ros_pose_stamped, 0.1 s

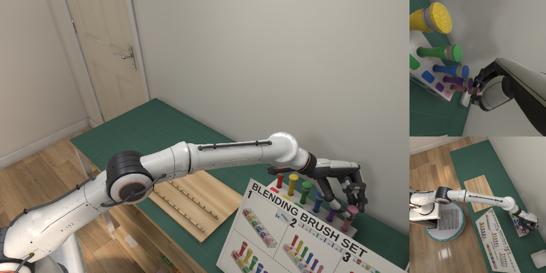R 932 -305 137, 8 -75 -65, 100 9 1, 20, tips 21 45 176, 34 86 178, 8 86 178, -14 61 79, -31 60 72. Camera 307 -573 856, 37 69 -62, 86 -50 -4
pose: {position: {x: 0.9315, y: -0.3052, z: 0.1366}, orientation: {x: 0.614, y: 0.670, z: -0.275, w: 0.312}}
gripper: {position: 0.0197}
thumb: {thumb_x: 0.0214, thumb_y: 0.0450, thumb_z: 0.1763}
index: {index_x: 0.0340, index_y: 0.0861, index_z: 0.1776}
middle: {middle_x: 0.0080, middle_y: 0.0859, middle_z: 0.1784}
ring: {ring_x: -0.0143, ring_y: 0.0607, ring_z: 0.0792}
little: {little_x: -0.0312, little_y: 0.0598, little_z: 0.0723}

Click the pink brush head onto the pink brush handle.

pose: {position: {x: 0.9316, y: -0.3047, z: 0.1314}, orientation: {x: 0.614, y: 0.670, z: -0.275, w: 0.313}}
gripper: {position: 0.0047}
thumb: {thumb_x: 0.0245, thumb_y: 0.0715, thumb_z: 0.1677}
index: {index_x: 0.0319, index_y: 0.0735, index_z: 0.1731}
middle: {middle_x: 0.0075, middle_y: 0.0705, middle_z: 0.1716}
ring: {ring_x: -0.0148, ring_y: 0.0605, ring_z: 0.0795}
little: {little_x: -0.0303, little_y: 0.0591, little_z: 0.0730}
